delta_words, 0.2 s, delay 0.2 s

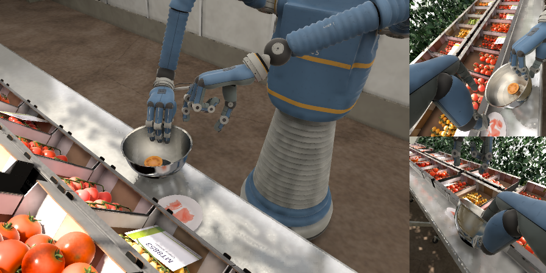R -139 792 1071, -1 81 -59, -3 -59 -81, 0, tips 26 62 197, 36 86 199, 7 84 198, -22 91 193. L 10 596 907, -29 92 -26, 96 29 -5, 54, tips 26 -20 198, 27 -129 200, 11 -70 119, -18 -65 106. Camera 1731, 2 59 81, 100 -3 0

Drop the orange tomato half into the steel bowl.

R down 14 tipnear 1t502527490i500485494m500496498r500497499 L right 13 down 1 near 5 tipright 1 open 1t500500500i500500500m500500500r500500500
